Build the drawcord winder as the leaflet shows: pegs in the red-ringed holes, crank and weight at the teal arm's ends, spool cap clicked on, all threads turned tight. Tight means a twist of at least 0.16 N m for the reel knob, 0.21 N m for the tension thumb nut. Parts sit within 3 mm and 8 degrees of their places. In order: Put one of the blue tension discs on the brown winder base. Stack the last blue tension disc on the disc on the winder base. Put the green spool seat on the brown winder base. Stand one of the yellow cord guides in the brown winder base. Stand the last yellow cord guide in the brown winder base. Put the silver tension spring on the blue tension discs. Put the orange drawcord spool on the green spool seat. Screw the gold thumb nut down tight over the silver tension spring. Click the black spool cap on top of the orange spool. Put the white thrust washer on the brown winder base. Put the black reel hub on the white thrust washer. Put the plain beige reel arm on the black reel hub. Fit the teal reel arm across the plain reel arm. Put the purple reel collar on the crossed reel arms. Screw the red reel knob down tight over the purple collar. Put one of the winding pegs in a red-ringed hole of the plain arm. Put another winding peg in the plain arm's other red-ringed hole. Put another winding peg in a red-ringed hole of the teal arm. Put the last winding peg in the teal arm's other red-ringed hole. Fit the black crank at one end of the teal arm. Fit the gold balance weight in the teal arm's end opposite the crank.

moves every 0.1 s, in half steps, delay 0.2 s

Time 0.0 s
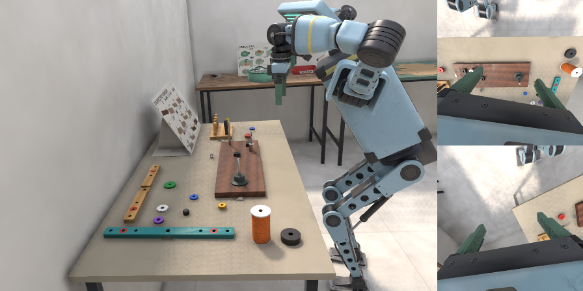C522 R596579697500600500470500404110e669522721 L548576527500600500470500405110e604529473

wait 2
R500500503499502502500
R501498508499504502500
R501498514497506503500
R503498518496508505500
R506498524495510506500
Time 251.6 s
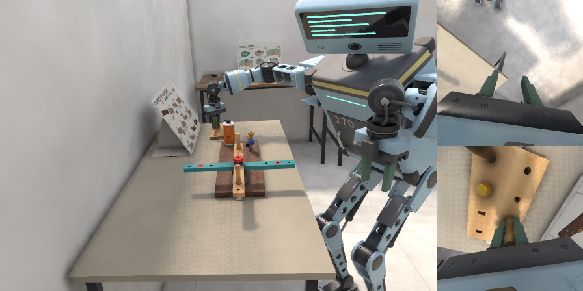C522 R486648669501600501412502453017e562577666 L586604422500600499544500410048e654572394

R509412476
R516408456
R524414431498500499500e516502508
R531426414e513506506
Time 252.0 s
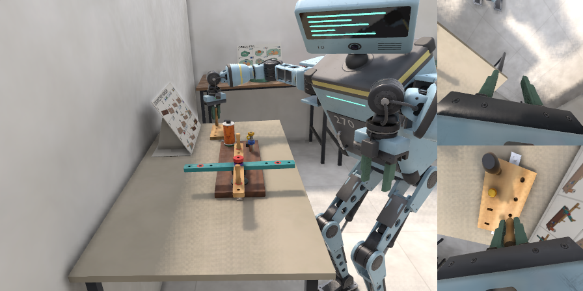C522 R488630664500600501412501453017e566576668 L586604422500600499544500410048e654572394

R535438402
R536450395
R537458390
R537466387
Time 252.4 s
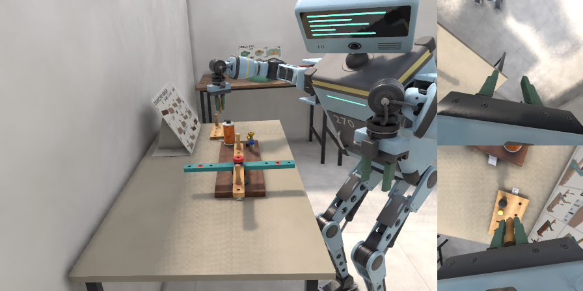C522 R495616643499600501412500453017e568576669 L586604422500600499544500410048e654572394

R540472384
R540476384498500496500
R541480383
R541484383
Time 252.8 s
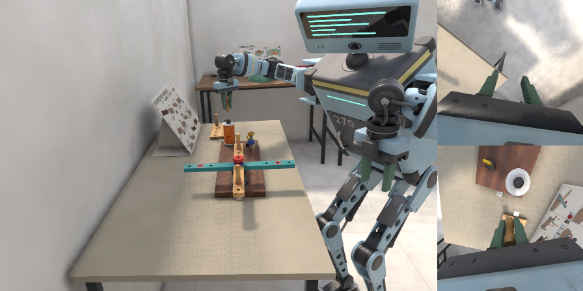C522 R504609619500600501412500453017e562575667 L586604422500600499544500410048e654572394

R540486384
R539490382
R539494382e427486450 Le498500499
R541496383e427480441 Le498500499
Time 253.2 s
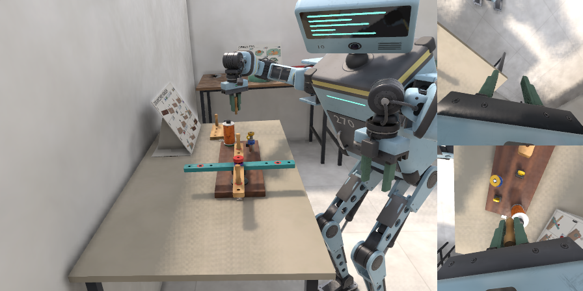C522 R514606594500600501412500453017e549574659 L586604422500600499544500410048e654572394

R541498383e426480430
R541500383 Le501498498
R538502383
R540506384
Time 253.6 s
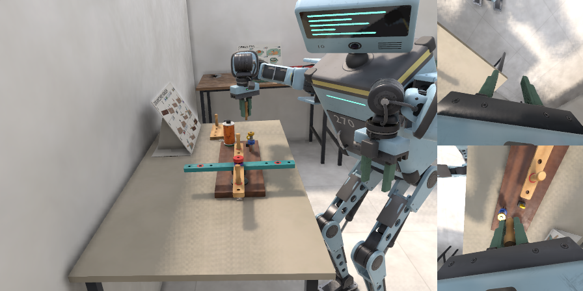C522 R523605569500600501412500453017e532569643 L586604422500600499544500410048e654572394

R540510384
R540514384
R538520386e458490382
R537526387e468492382
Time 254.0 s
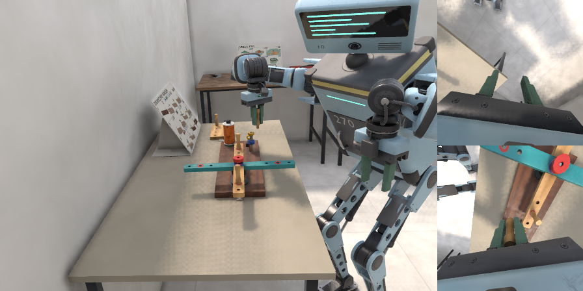C522 R533607543500600500412500453017e519567618 L586604422500600499544500410048e654571394

R537532390499500502500e479500378
R533542402e486512395
R524552421
R516552450
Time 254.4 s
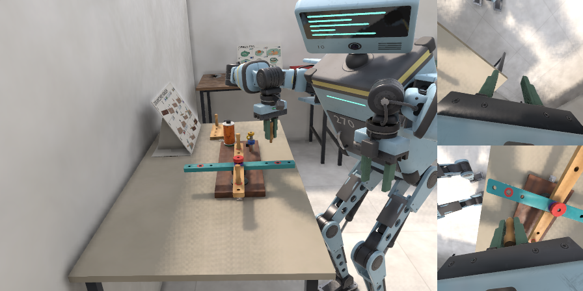C522 R541614520499600500412500453017e514567592 L586604422500600499544500410048e654571394

R506546477
R500532494
R497518500
R500508500
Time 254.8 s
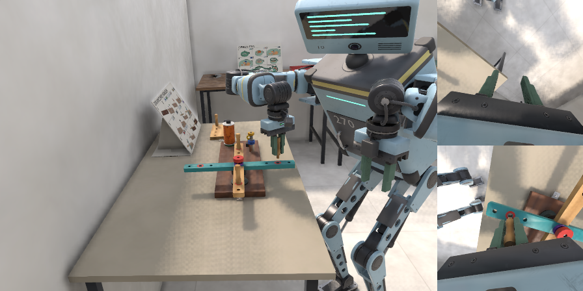C522 R544624513500600499412499453017e514572585 L586604422500600499544500410048e654572394

R500504500
hold
hold
hold
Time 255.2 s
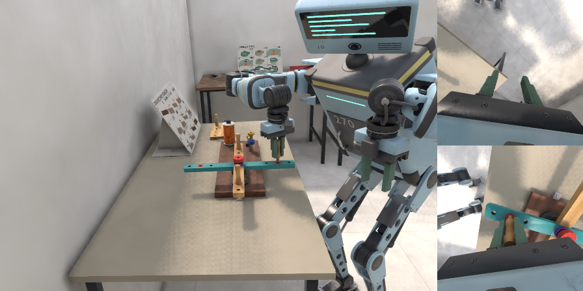C522 R544625513500600499412499453017e514573585 L586604422500600499544500410048e654572394

hold
R500502500
R500504500
R500506500
R500508500
R500510500
R500510500
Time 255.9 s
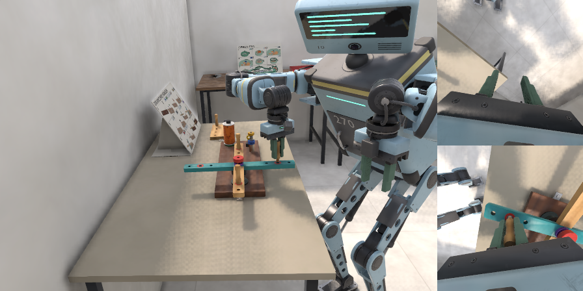C522 R544626513500600499412499453017e513573585 L586604422500600499544500410048e654572394

R500510500
R500510500
R500512500
R502512501
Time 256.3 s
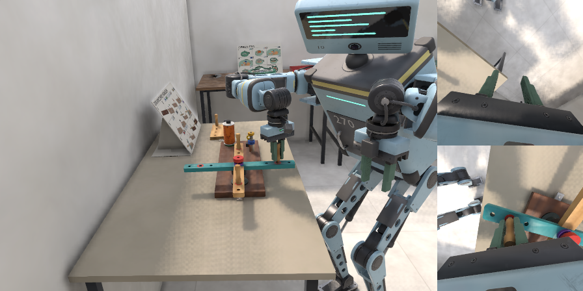C522 R544628513500600499412499453017e513575585 L586604422500600499544500410048e654572394

R502508501
hold
hold
hold
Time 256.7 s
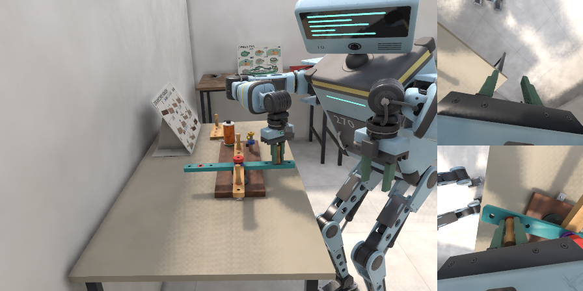C522 R544630513500600499412499453017e513576585 L586604422500600499544500410048e654572394

R498500499500500500525
hold
R500500500
hold
hold
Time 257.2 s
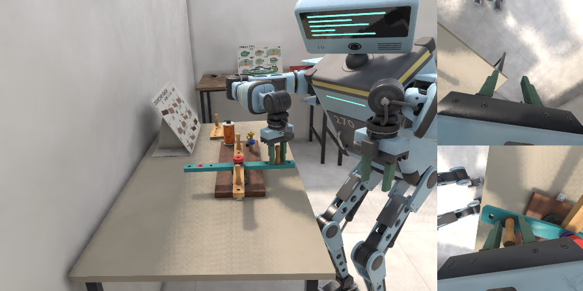C522 R544630513500600499412499453042e513576585 L586604422500600499544500410048e654572394

hold
R496488507
R495466519
R487452544
R477448574e506468580
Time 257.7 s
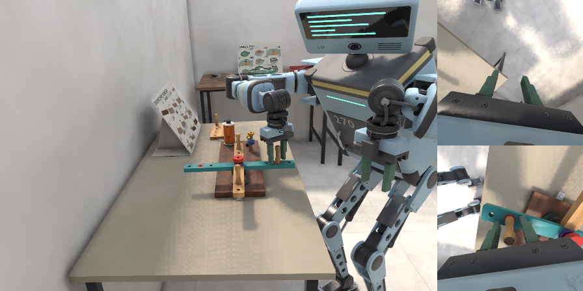C522 R543627515500600499412499453042e513574587 L586604422500600500544500410048e654572394

R470454598
R466462610
R465472614501500498500
R466478615
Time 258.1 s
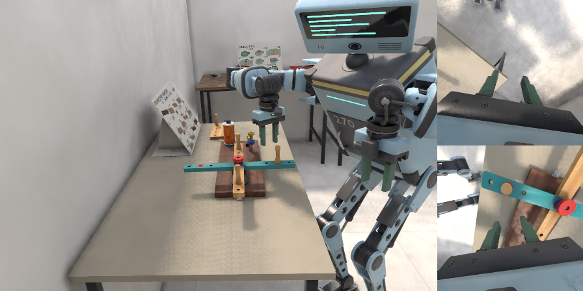C522 R536617534499600499412499453042e516569610 L586604422500600500544500410048e654571394

R465482617e556500620
R462486617e567502616
R463490615
R463492615
